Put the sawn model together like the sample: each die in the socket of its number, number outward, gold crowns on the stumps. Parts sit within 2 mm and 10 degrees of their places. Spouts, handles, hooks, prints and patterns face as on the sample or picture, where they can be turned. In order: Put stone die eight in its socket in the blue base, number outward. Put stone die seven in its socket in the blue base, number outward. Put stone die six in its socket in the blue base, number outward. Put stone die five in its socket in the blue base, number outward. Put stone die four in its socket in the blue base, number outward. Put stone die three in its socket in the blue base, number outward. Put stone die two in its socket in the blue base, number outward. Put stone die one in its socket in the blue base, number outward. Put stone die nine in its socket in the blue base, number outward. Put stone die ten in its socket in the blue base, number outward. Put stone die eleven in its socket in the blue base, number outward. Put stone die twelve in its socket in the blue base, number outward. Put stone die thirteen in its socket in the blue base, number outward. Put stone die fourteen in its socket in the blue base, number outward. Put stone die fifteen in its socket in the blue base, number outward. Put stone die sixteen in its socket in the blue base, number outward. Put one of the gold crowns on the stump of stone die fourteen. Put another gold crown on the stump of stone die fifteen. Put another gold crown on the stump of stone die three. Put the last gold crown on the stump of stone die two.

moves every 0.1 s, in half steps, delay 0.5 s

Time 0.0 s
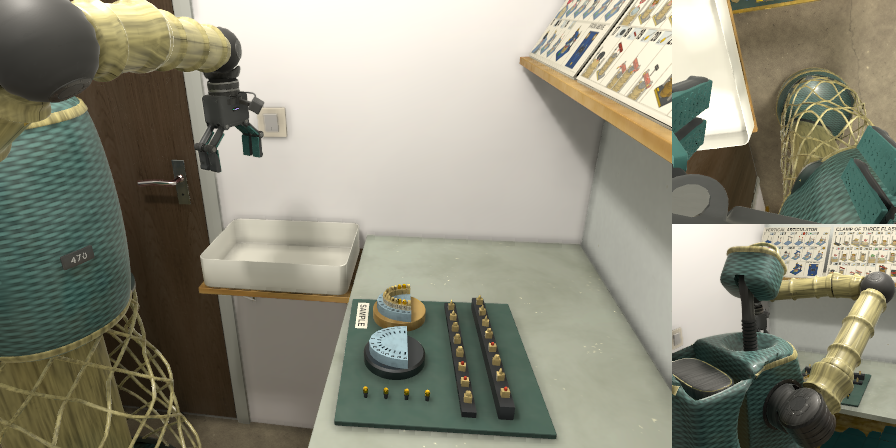C524 R443574507501600499443500418112e421506389

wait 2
R502500501501500498500
R506500501502502497500
R511502502503504495500
R515502502502504492500
R520502505505506489500e499502495
R525500506507506488500e500504493
R529500506508506486500e498502492
R534498506510508483500e496500491
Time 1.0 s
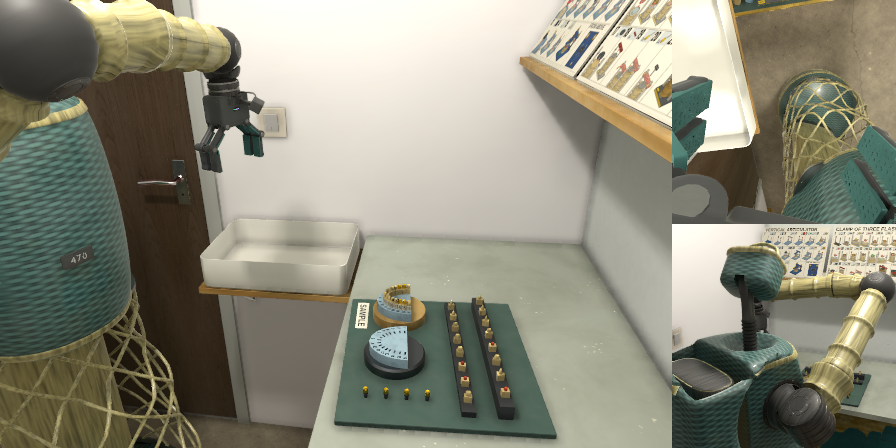C524 R445574507503600501441502419112e421506389

R534498509511510481500e496502491
R539496509512510479500e496500488
R540494511514508478500e496500488
R543490510516508477500e495500485
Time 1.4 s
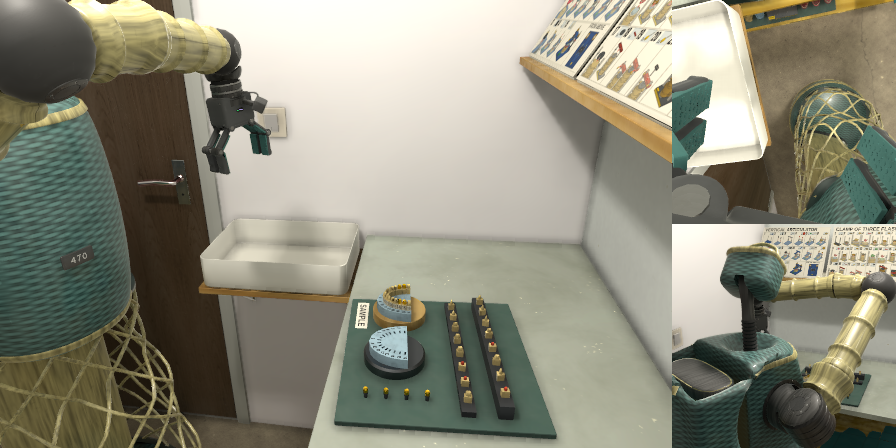C524 R450574508512599505439511422112e420506387

R545486511517508475500e493500484
R546482514520508475500e493500484
R544478515521506473500e493502484
R544474515524506472500e493502481
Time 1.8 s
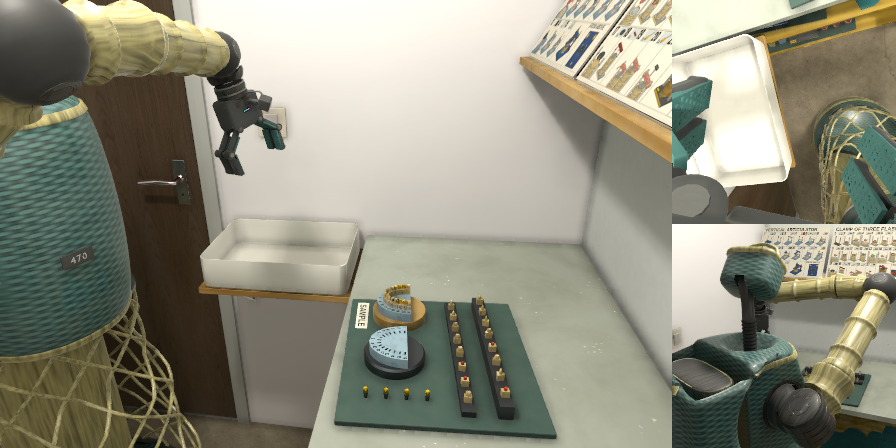C524 R458573510527596512436527428112e420506385

R541470518526504473500e491502480
R538466518526500473500e491502480
R532462520527498472500e492502479
R527458521528496473500e490502478
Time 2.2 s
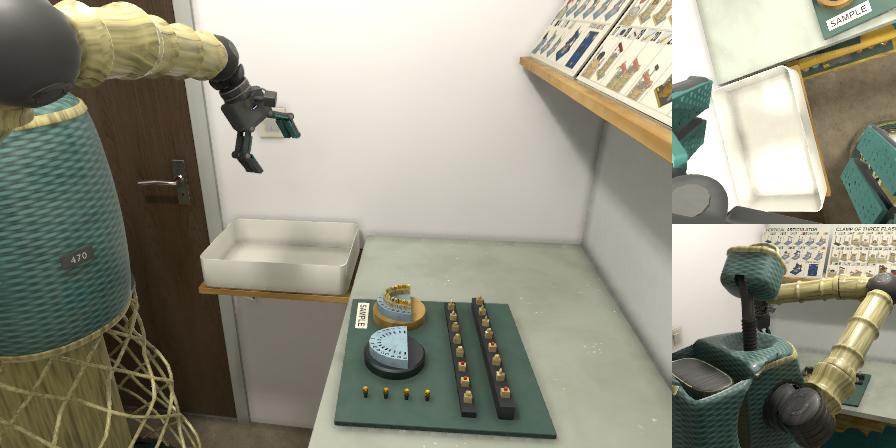C524 R468570513545586523440548437112e418506382

R521456522529492475500e490502478
R514454523529490475500e490504475
R506452520529486475500e490504475
R497454520528482477500e488506474
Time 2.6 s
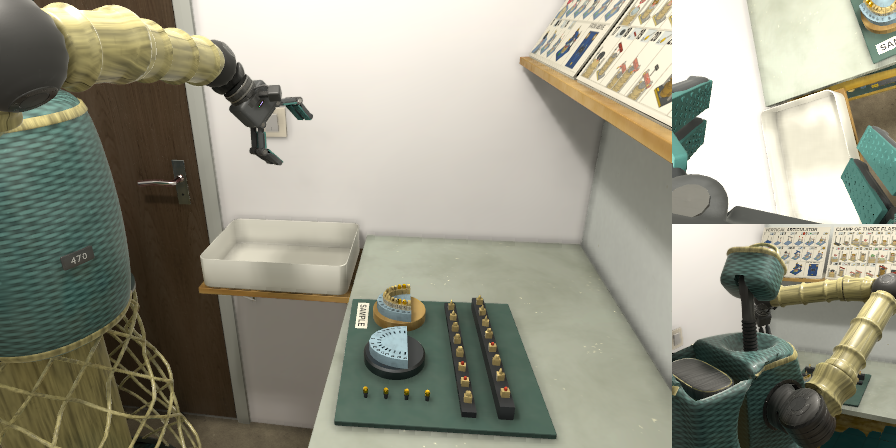C524 R477563517561570537451570448112e417506378

R490452517527480479500e486504473
R484454514525478482500e485506470
R479456508522476483500e483506466
R474460501520472486500e479506461
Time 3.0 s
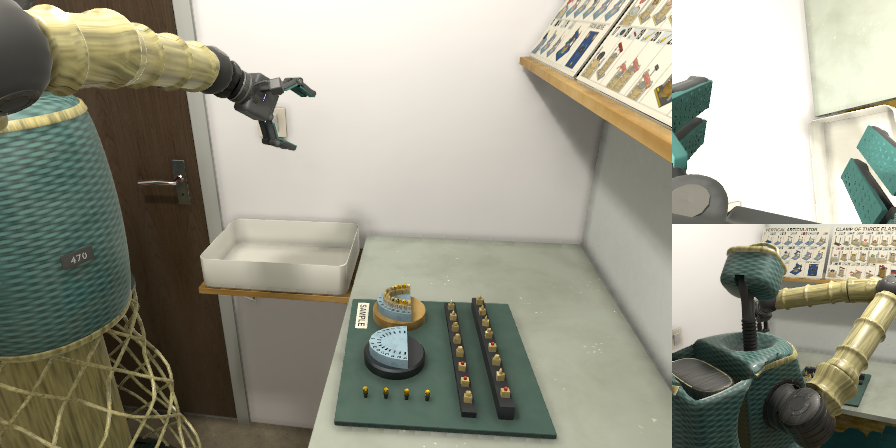C524 R480553521568549554468587462112e414506374

R469466493517470487500e476504459
R468472483512470488500e472502457
R464482474507470492500e469504455
R462492465502470497500e465504453
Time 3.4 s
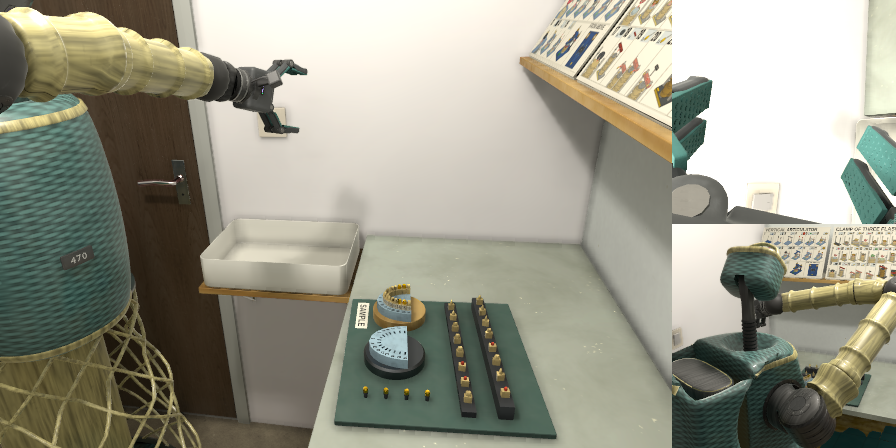C524 R477543524564528572486596475112e411507368

R462506458495472497500e463504454
R465518450488472500500
R466528444485474502500e459502456
R470538435479478504500e458502458
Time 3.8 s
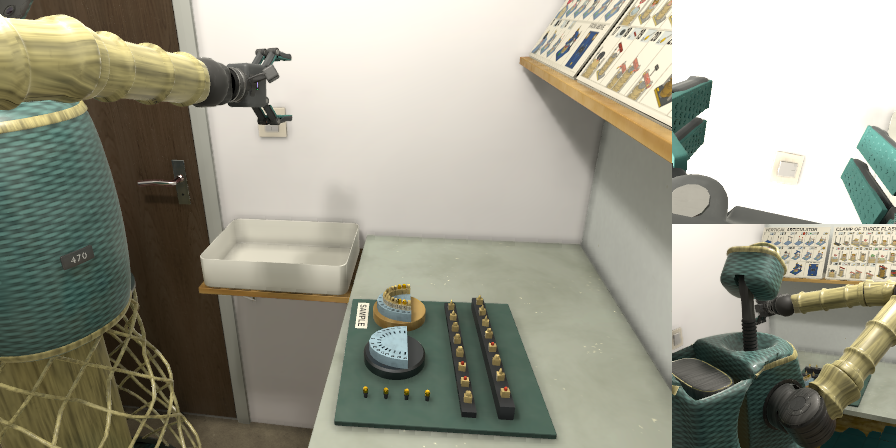C524 R470537521548516586499598482112e404507359

R474550428474482505500e458504458
R479558419468486506500e457504460
R483564412464490509500e456502461
R490566405462496509500e456502464
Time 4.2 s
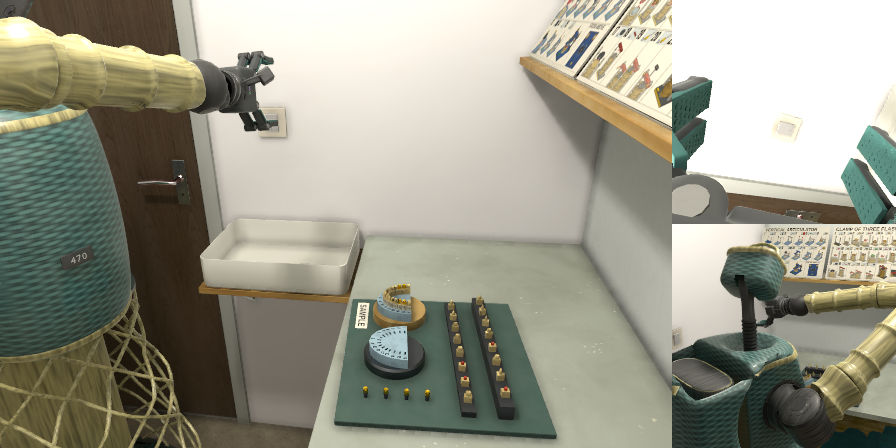C524 R462540511530522593504597475112e396507349

R495568396458500507500e455502466
R499568390458504507500e456502469
R505564384457510509500e455500470
R508560379455514508500e458500472
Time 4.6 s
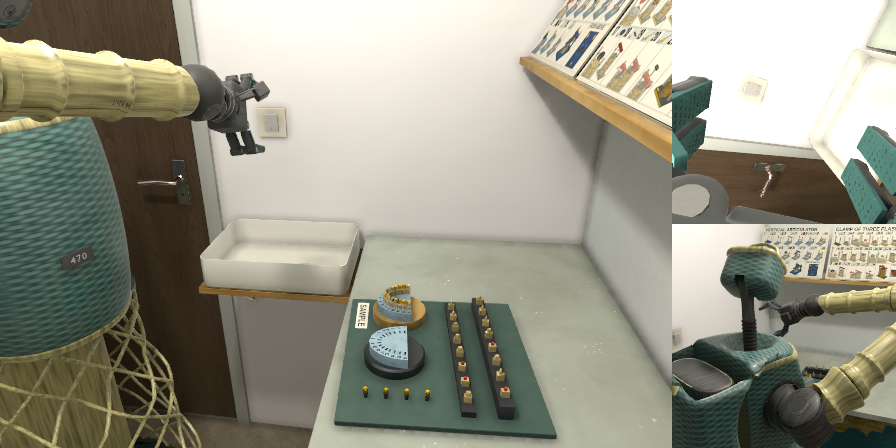C524 R457552494519543588503589455112e386508340

R510554375456518506500e457502474
R514548373457522505500e458500477
R515542368457526502500e460502478
R515534368460528501500e461502479
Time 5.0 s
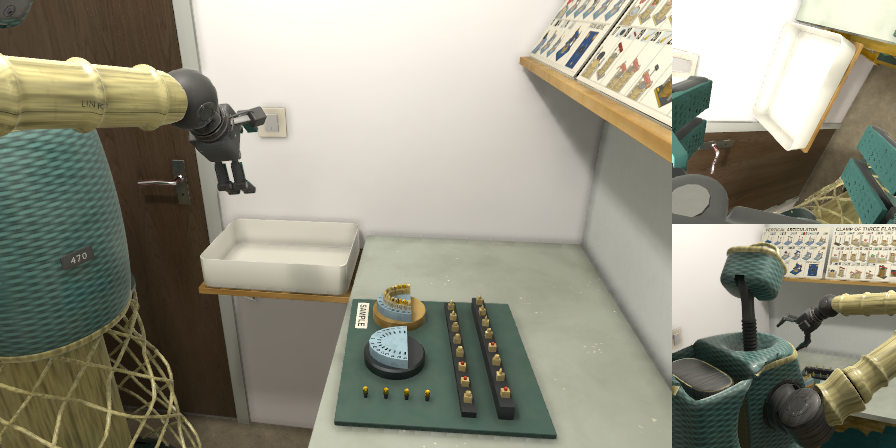C524 R456567470518568571496572431112e377510332

R512526372461528499500e462502482
R511520374463530499500e464502483
R511514378464532497500e465502484
R508506383468532495500e469504486
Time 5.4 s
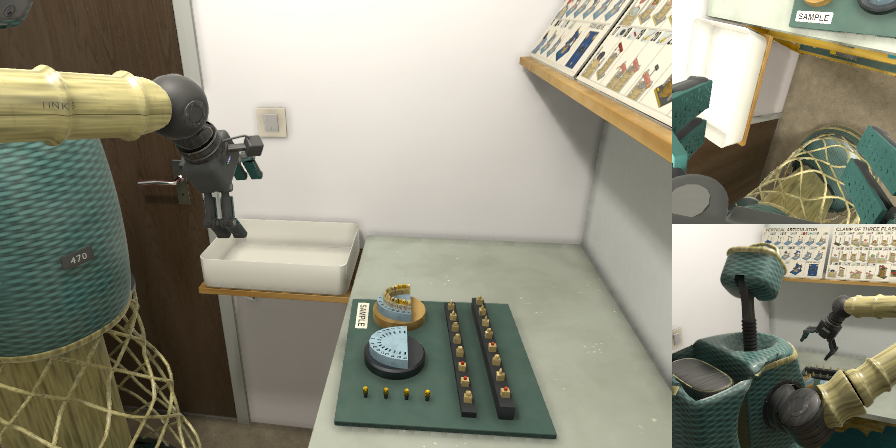C524 R458578442524587543481548414112e367512326

R504502390469530493500e469506486
R502498396471530494500e472504488
R501494402474530493500e476504490
R498490410476528493500e478502494
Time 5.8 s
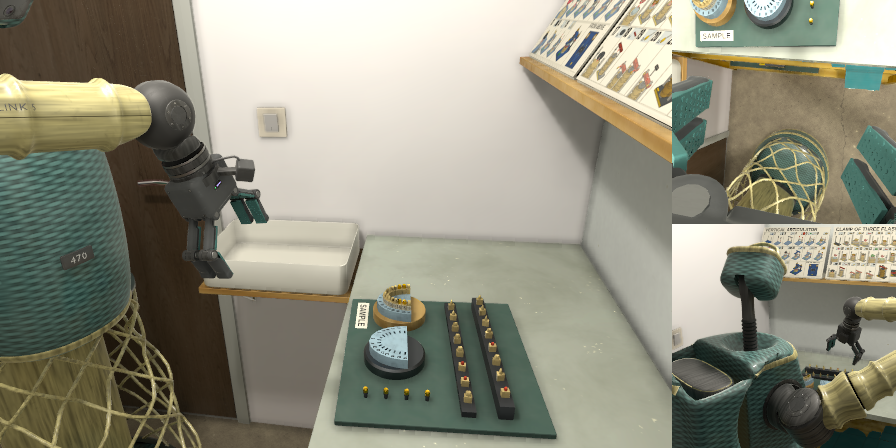C524 R461583414531594513461525411112e359514321

R498488419477526491500e479502492
R495488427479524492500e481504493
R495488436483520494500e483504494
R494488445485518493500e484504495
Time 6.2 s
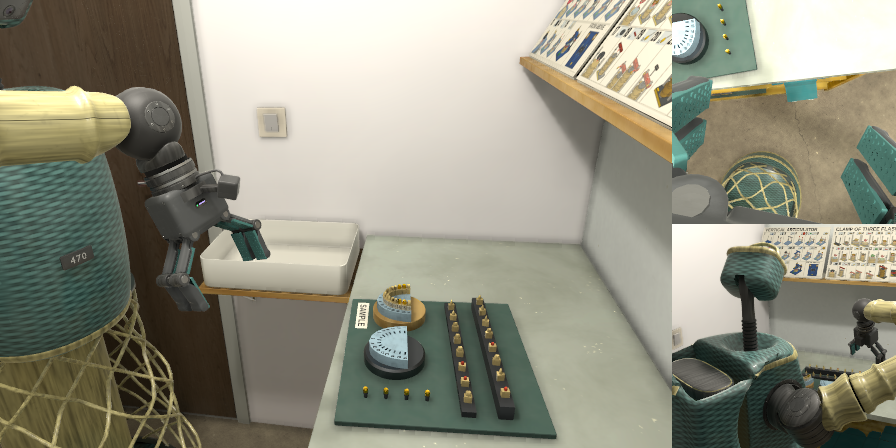C524 R461583390536592486443510419112e352516318

R493488454488516493500e487502494
R494490464489514495500e491502495
R495492469490512497500e494500499
R497494477493508496500e494502499
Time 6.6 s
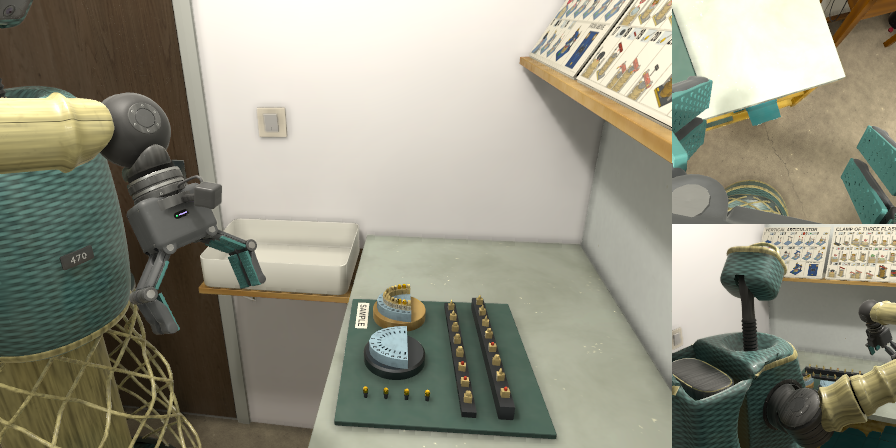C524 R460581374536587467429502429112e347517316

R498494485495506497500e494500499
hold
R500498500
hold
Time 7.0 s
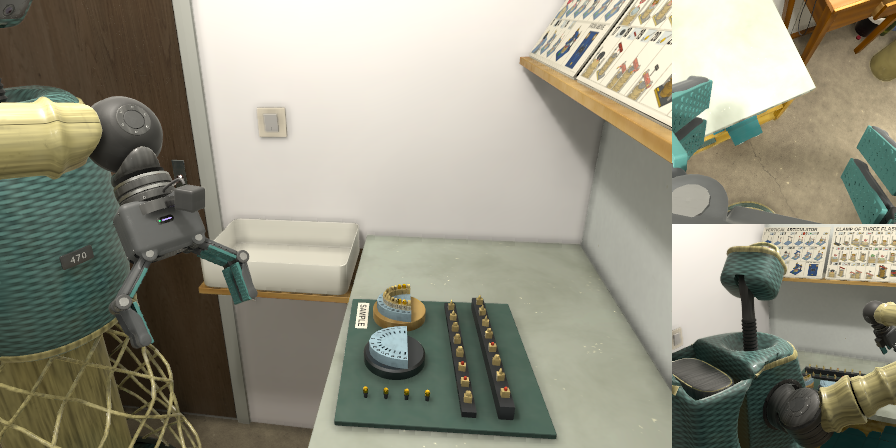C524 R458579365536583456422500437112e345518315

hold
hold
B501500502
B503500509
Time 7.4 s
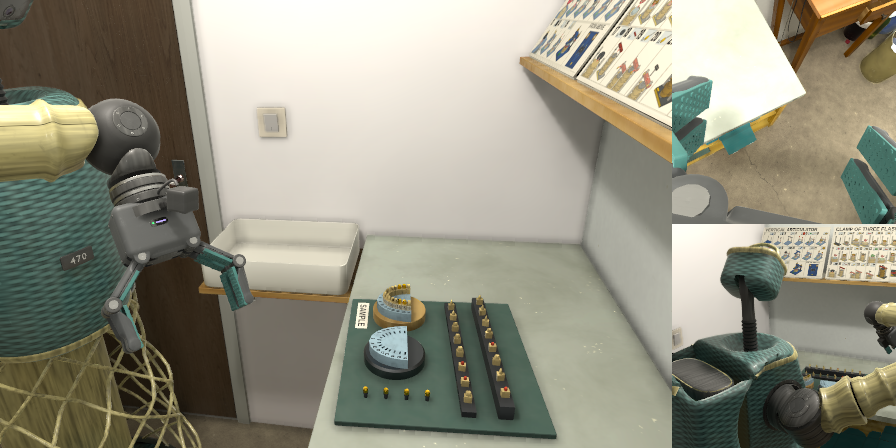C524 R458578362536581454421500439112e344518314

B507500521
B512500536
R506502501 B517501548
B521501558
R505502503 B523501565
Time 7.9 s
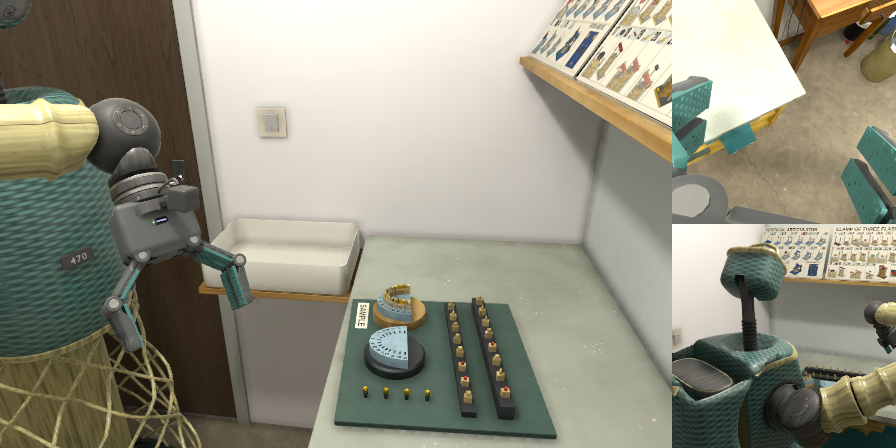C524 R459578363536581454421500439112e346518314

R502500504 B525502571
B526502576
R502500504 B527502575
B526502572
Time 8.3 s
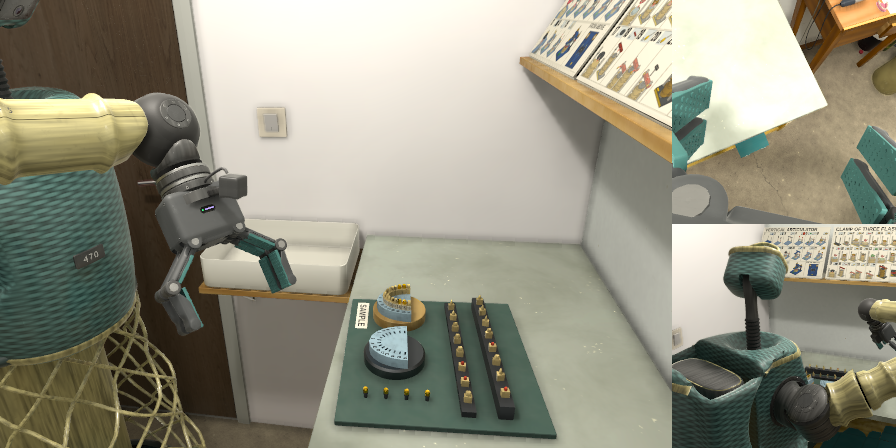C524 R477578375541581458429500430112e375518314

B524502567
B521501560
B518501549
R497498498 B514501539
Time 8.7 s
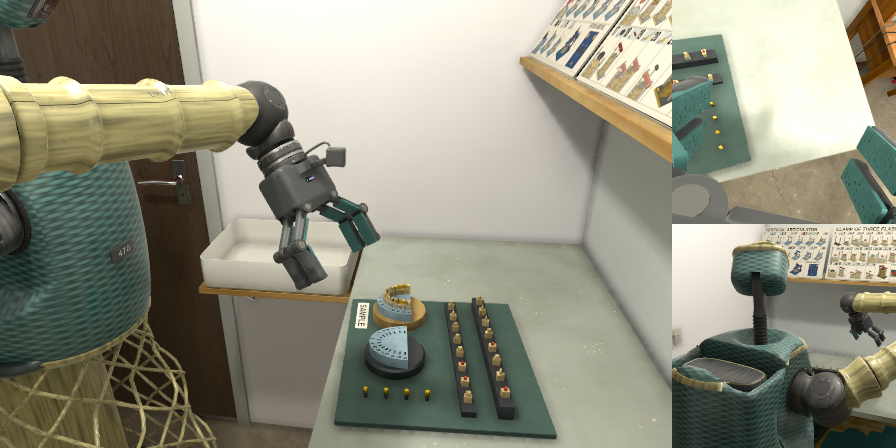C524 R507578404549581468446500416112e422517322

B509501526
B504500512
R495498497
hold
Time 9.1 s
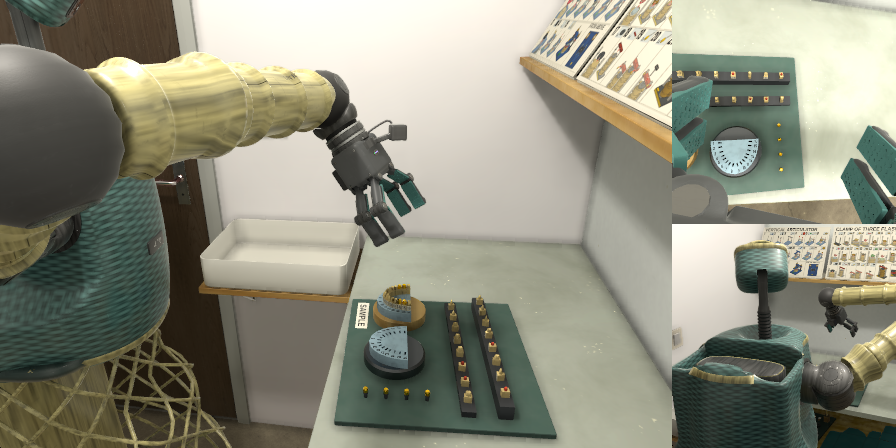C524 R528578434554581478463500407112e458517336

hold
hold
hold
hold
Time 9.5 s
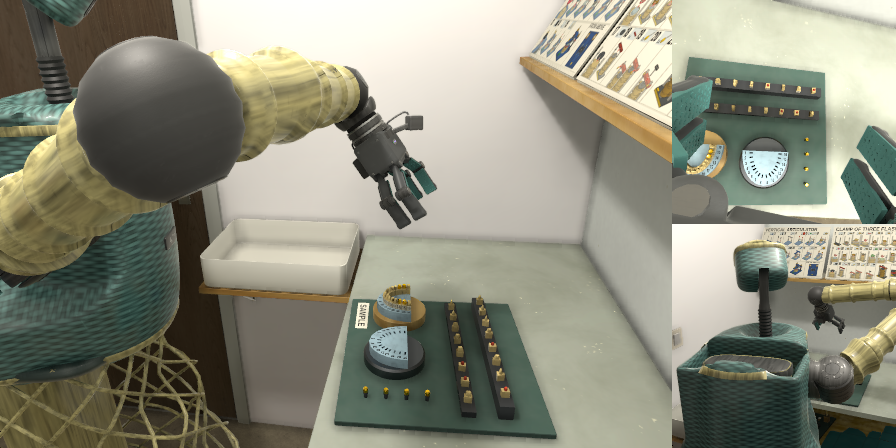C524 R534578445555581481469500405112e467517341

hold
hold
hold
R499504502
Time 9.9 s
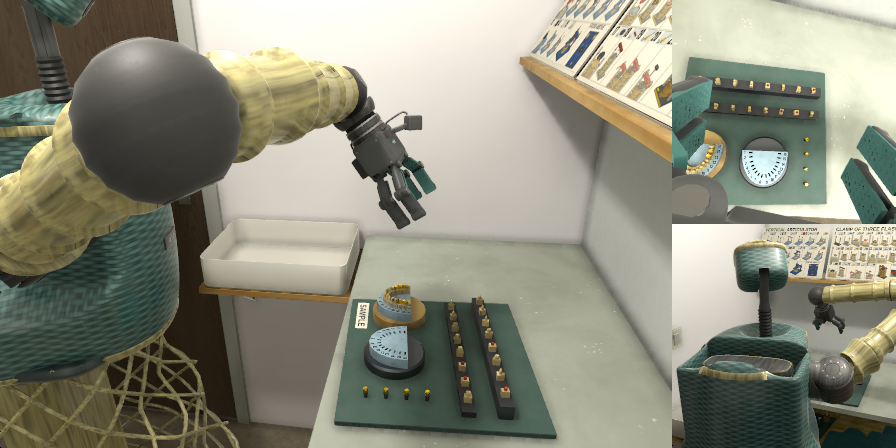C524 R534578444556581482469500405112e467518340

R500514500e500516500
R500528500e500530500
R500540500e500538500
R500548500e502540501
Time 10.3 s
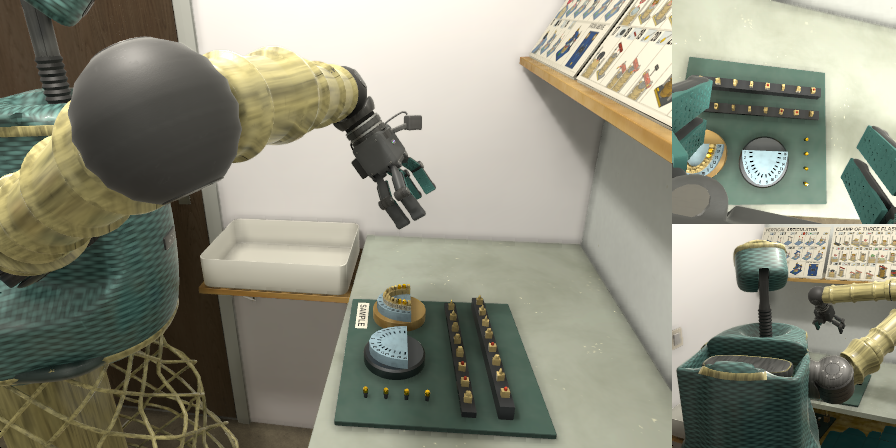C524 R534578444556581482469500405112e466518340

R499548502e502542501
R499542502e500542500
R500538500e500540500
R500536500e500538500
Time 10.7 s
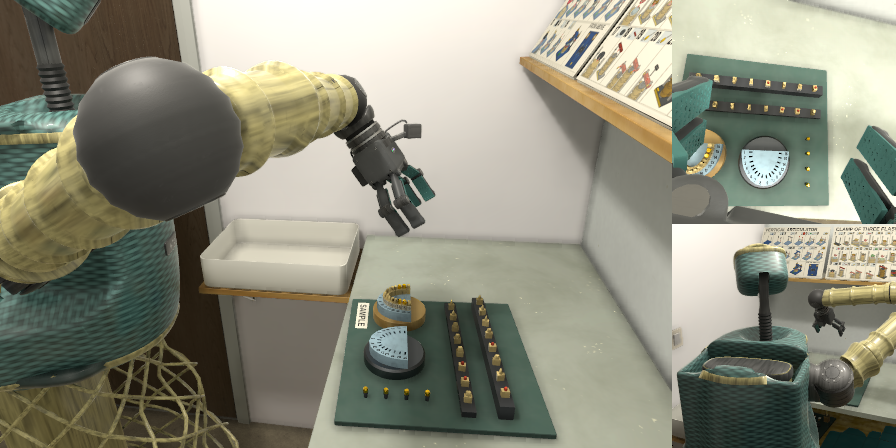C524 R534584444556581482469500405112e467523340

R499538502e500538500
R499538502e500540500
R500538500e500540500
R500538500e500538500
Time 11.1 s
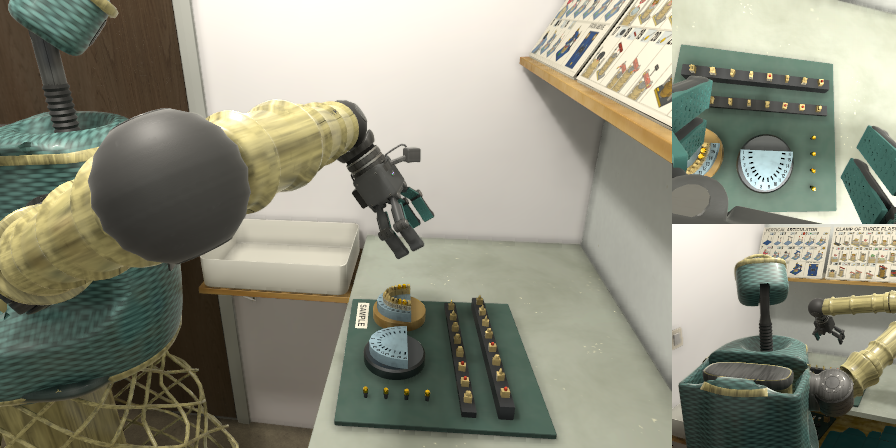C524 R534594444556581482469500405112e467532340

R500536500e500538500
R501536503e500536500
R499534502e499536502
R499538502e500540500
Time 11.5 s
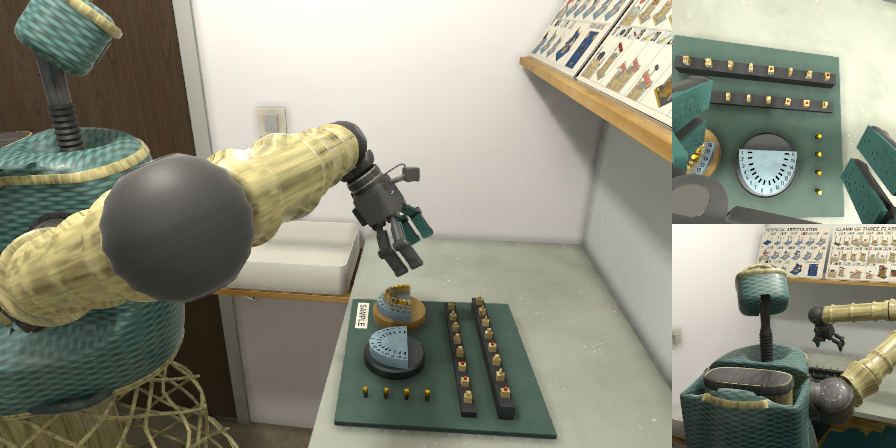C524 R534602444556581482469500405112e467540340

R500538500e500540500
R500536500e498538499
R500528500e497536501
R499516502e497526501
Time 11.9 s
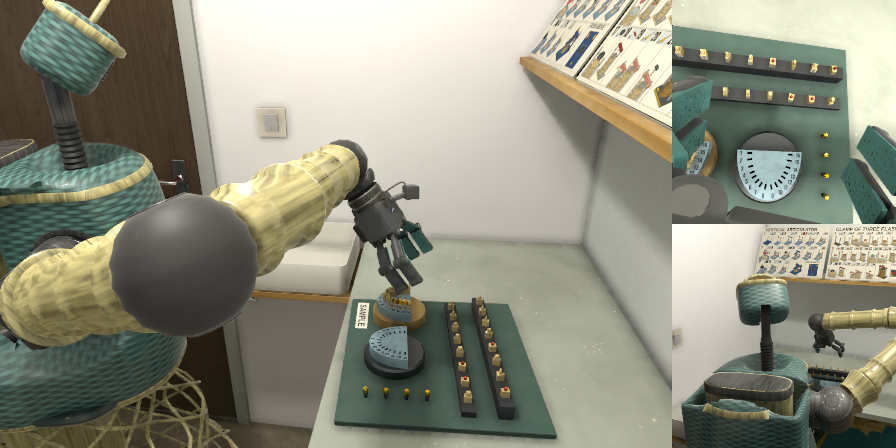C524 R534610444556581482469500405112e467548340

hold
hold
hold
R500504500
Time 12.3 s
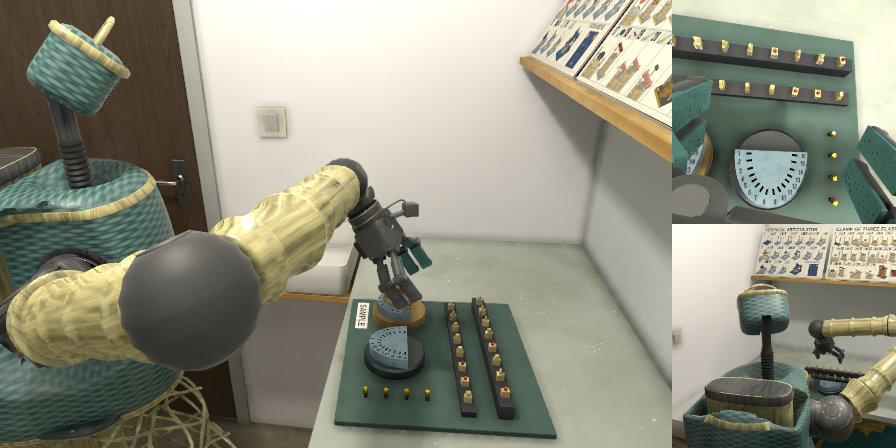C524 R534618444556581482469500405112e467557340

hold
R505502499500498500500
R515506498500494500500
R527510493501482503500
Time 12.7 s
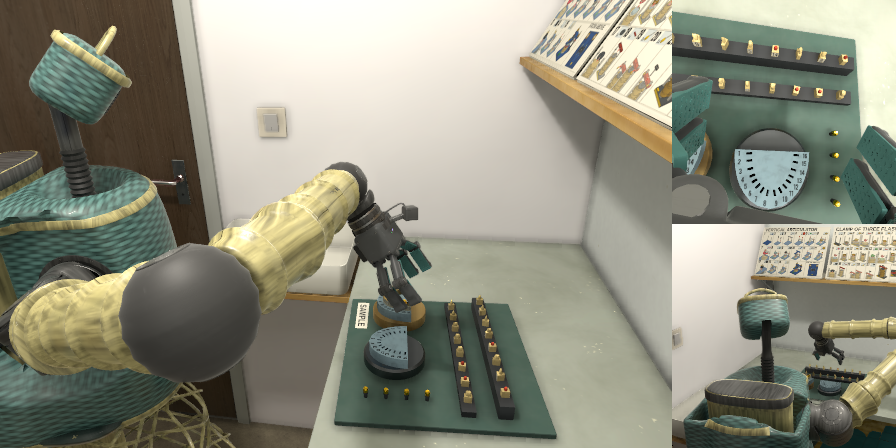C524 R533618444556581482469500405112e466558340

R538514491501464505500
R542514493502448508500e482548452
R543516495501434510500e480554448
R540516496501426510500e480554453
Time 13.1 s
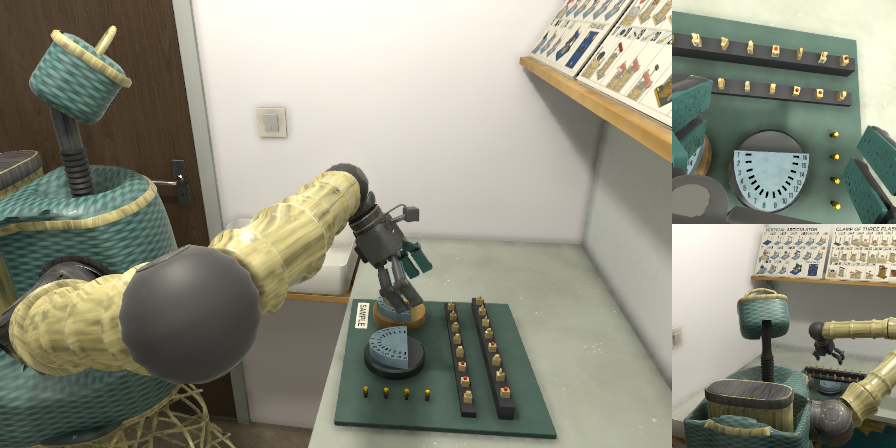C524 R535619444556581483471500404112e466559340

R533512499499424509500e487550464
R529510502499426509500e496544476
R527510502497426510500e504540486
R524510503495426509500e514538497
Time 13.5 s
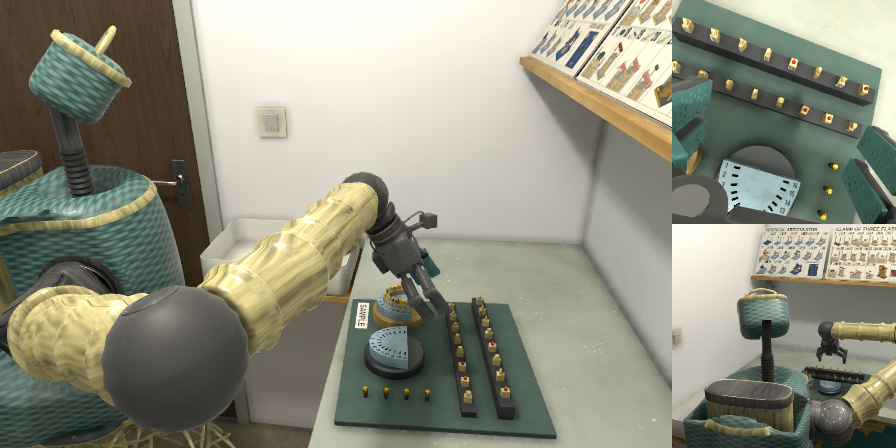C524 R544622442553585503506499400112e463567331

R521510501493424508500e524536507
R521510501492422505500e530534516
R521512501492420505500e537528527
R519512500491420504500e542522535
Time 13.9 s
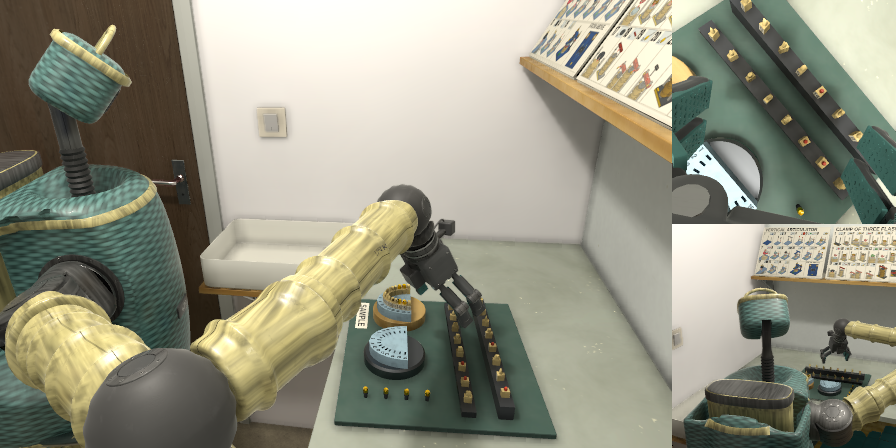C524 R551625442538589527559500419112e462577326

R518510497488420500500e543520538
R516512496488420500500e544516543
R519514493489420498500e544512548
R522514490489420495500e543508549
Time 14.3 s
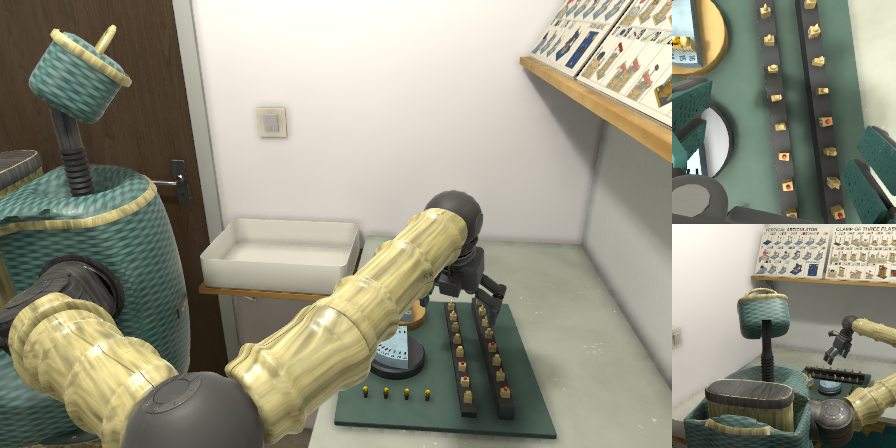C524 R555627442514592537593500464112e468584329

R524512487490424494500e537506546
R525514485490428494500e532508540
R527516486491444495500
R530514485494458494500
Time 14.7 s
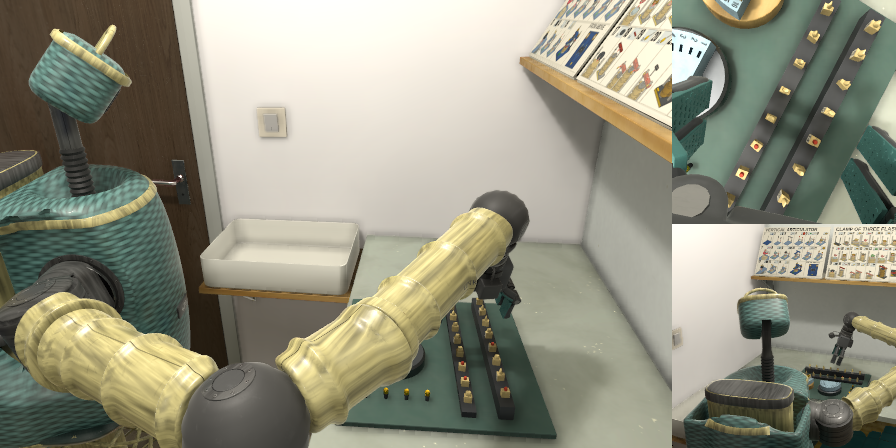C524 R559630440492595531597500524112e478588338

R525512490498474496500
R521508492499488497500
R514504497498496499500
R504502500498498499500
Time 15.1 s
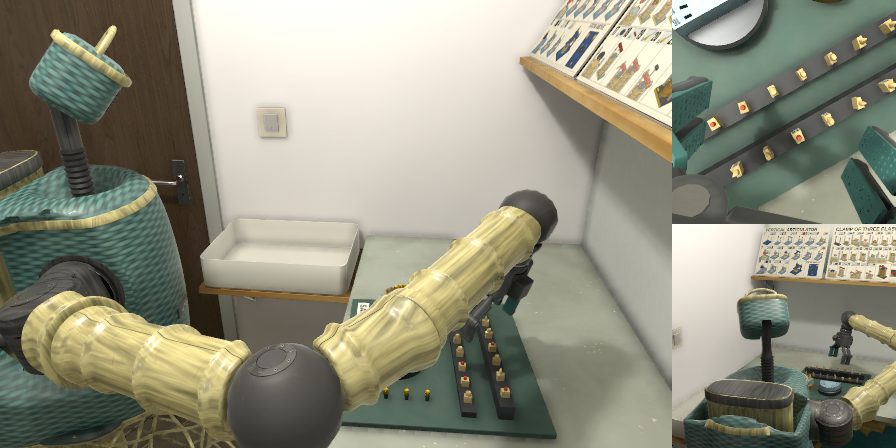C524 R565633437483597518573500569112e485589347

hold
hold
R502498513
R504500528
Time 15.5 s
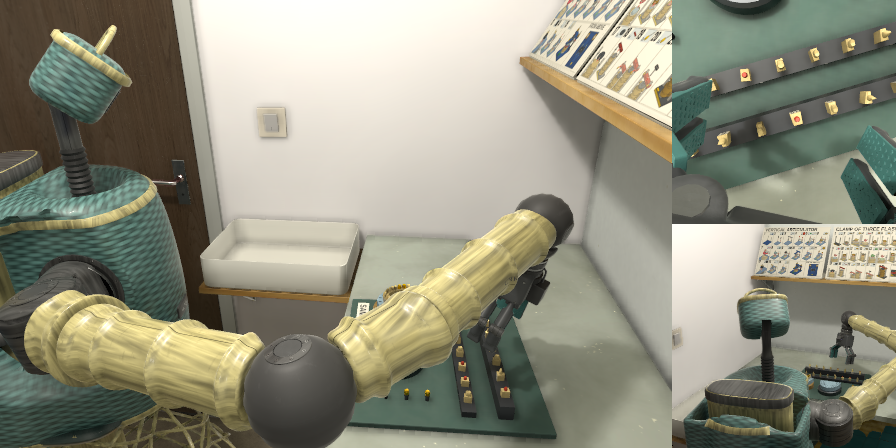C524 R569635435482597515563500577112e487590350

R506500555e524502538
R510500576e528502550
R512500592e533500562
R511500593498502499500e532496566
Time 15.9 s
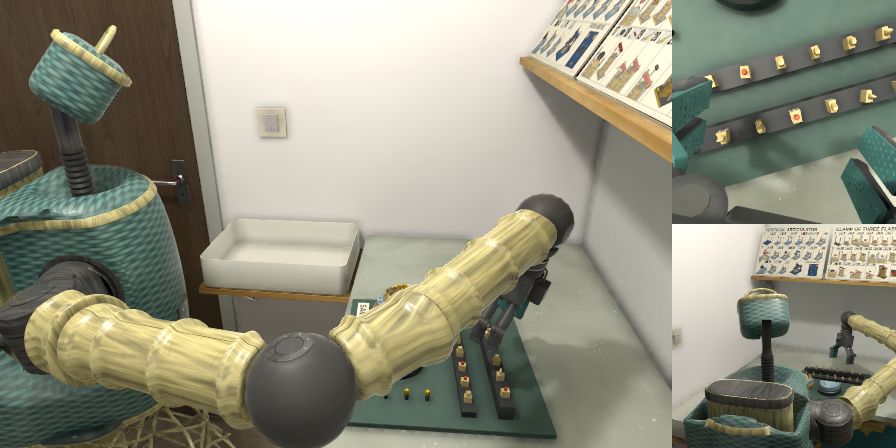C524 R570635436482597514563500578112e487589351

R508500582e526496561
R507500565501500498500e520498547
R505500543
R502500527
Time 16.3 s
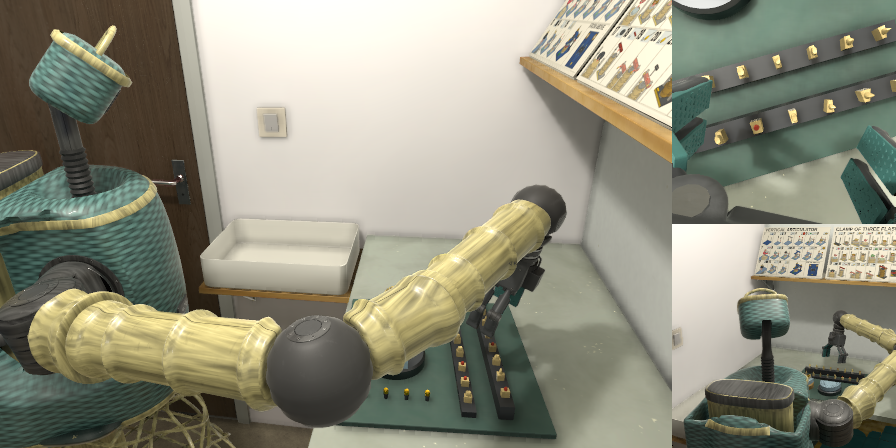C524 R572635451482597514563500578112e493589361

R502498513
hold
hold
hold
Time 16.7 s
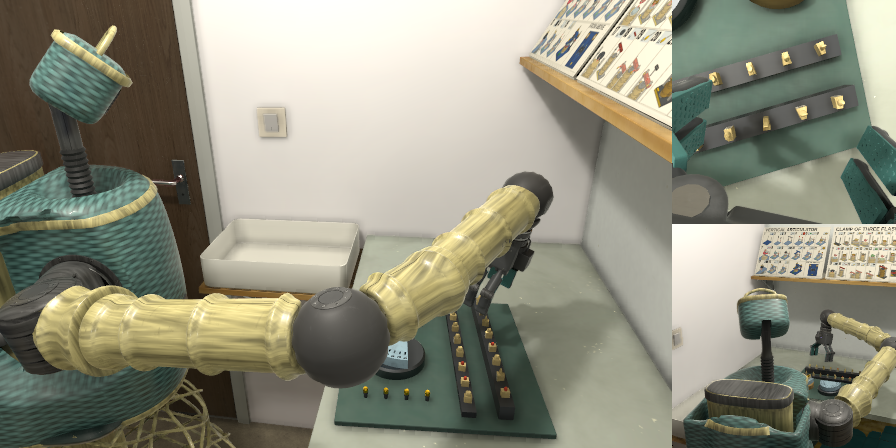C524 R573635465483598514563500577112e498589372

R497492493500502500460
R495482481500506500460
R493482458502516504460
R491490438506530506460e475508438
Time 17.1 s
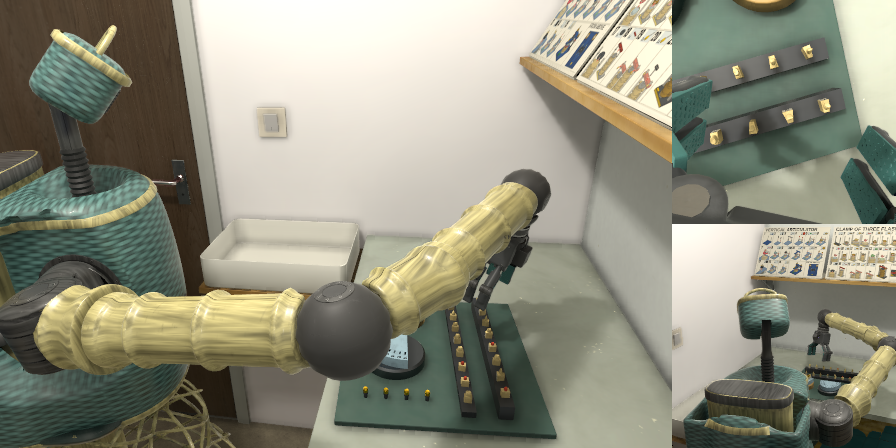C524 R574635467483598514563500577112e499588373

R492496429509544508460e464516420
R492496425511554509470e457516413
R493496428514560508500e453512413
R493496430515564507500e442514406
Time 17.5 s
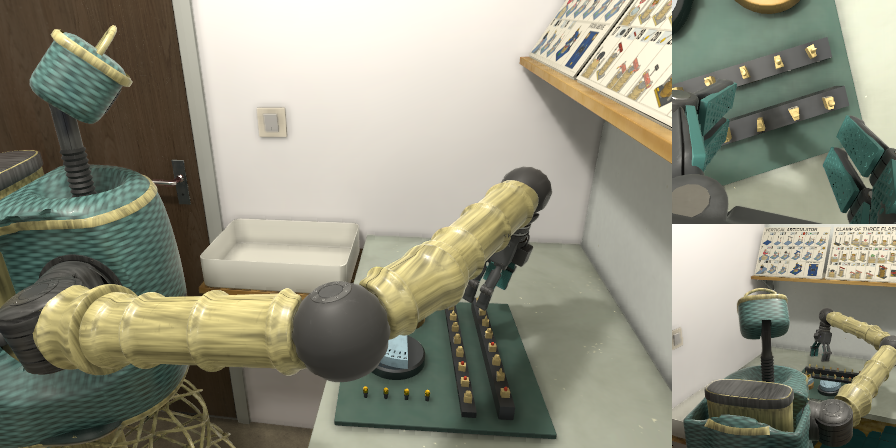C524 R573632462483597516568500573066e497587369

R493496428516562505500
R493500423517560503500
R491510422515554502500
R488522427512542500500e437524427
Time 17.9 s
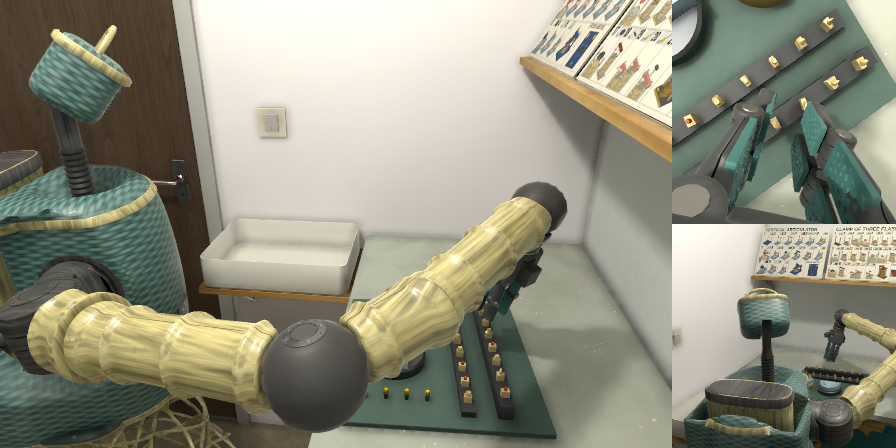C524 R571632447487594530591499542025e488590351

R491538453507526500500e457530451
R497550477503512499500
R500542496
R499528502
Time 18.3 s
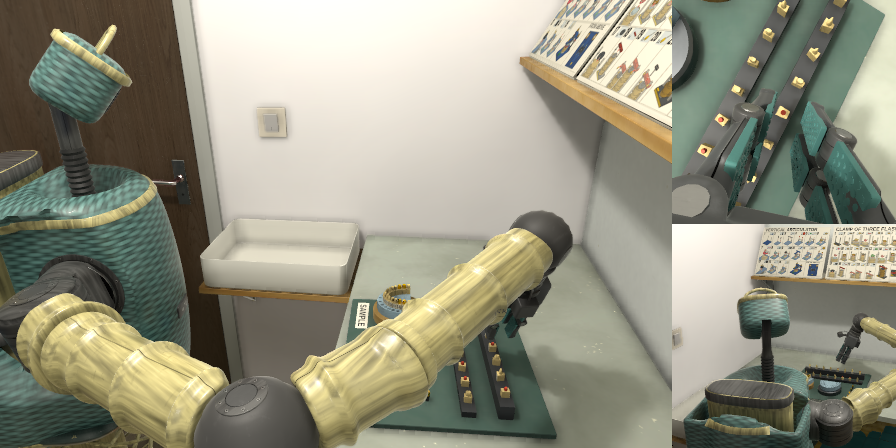C524 R569632430502590544600499499025e473592332

hold
R499504502
hold
hold
